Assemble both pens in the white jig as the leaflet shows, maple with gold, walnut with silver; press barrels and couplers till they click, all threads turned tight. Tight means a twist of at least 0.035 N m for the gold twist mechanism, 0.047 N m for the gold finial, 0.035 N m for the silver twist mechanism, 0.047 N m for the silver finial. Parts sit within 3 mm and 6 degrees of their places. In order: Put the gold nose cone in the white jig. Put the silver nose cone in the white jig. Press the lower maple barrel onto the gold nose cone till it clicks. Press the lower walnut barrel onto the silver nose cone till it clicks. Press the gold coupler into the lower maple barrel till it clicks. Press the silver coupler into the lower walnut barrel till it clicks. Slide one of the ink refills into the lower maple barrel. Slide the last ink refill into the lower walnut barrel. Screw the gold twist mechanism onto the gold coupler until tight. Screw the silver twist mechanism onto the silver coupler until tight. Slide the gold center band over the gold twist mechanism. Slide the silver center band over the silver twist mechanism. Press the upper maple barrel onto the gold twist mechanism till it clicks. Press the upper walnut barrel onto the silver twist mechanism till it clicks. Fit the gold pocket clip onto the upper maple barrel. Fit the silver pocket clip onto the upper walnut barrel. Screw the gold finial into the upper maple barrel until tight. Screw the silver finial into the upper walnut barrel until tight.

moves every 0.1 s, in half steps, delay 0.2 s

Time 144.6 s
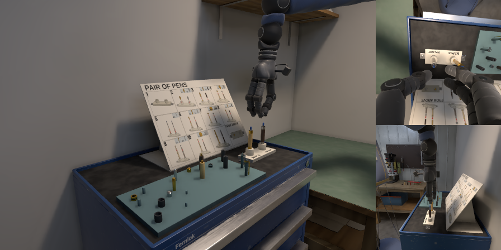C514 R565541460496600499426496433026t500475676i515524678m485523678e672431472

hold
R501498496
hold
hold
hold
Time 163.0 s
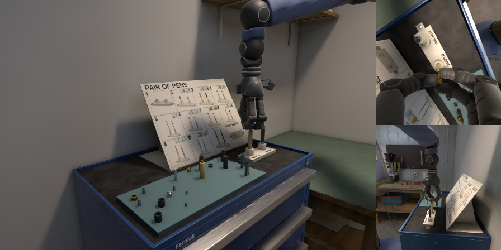C514 R552553448501600500506500400000t500490659i515510660m485503657e651434475

R503496503500592500500e509512502
R504496501500592500500t500508495i500492497m500497499
R504496501502594501500e511512502
R506498500502594501500
R505498497500592500500e511512502
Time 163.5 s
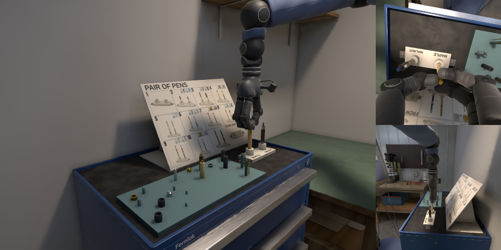C514 R553553450500600500420500440000t500491658i515508659m485503657e653438475

R505498497500592500500
R505496497500594500500e511512502
R505498497500592500500
R504498495500592500500e507508501
R505498494502588501500e508500499
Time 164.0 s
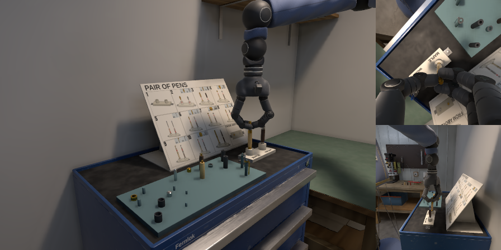C514 R554553450500600500403500526000t500491658i515508660m485503657e655440476

R504496493502578501500e501482496
R502496494500560500500m500498499e503482497
R501498496500530500500t500502497i500497498m500503500
R500498497500508500500t500495500i500505500m500510502
Rt500491501i500509500m500512502
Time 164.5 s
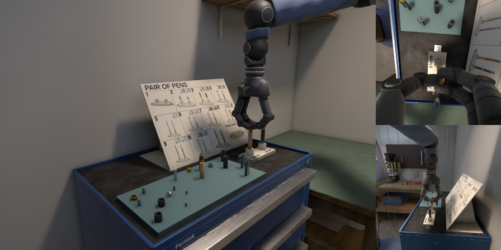C514 R555553449500600500436500577000t500491658i515508660m485503657e655437475

Rt500491501i500509500m500512502
R501496496i500507501
Rt500498500i500503501
Rm500501501
R500496497500492500500
